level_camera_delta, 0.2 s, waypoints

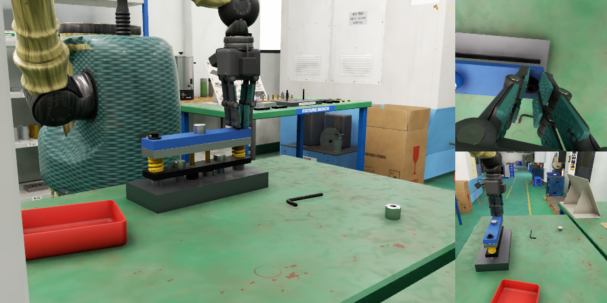R 24 125 1006, 0 100 0, 89 0 46, 17. Base. Camera 1125, 0 19 98, 100 0 0

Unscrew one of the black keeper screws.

R500499500500555500500 B500500500
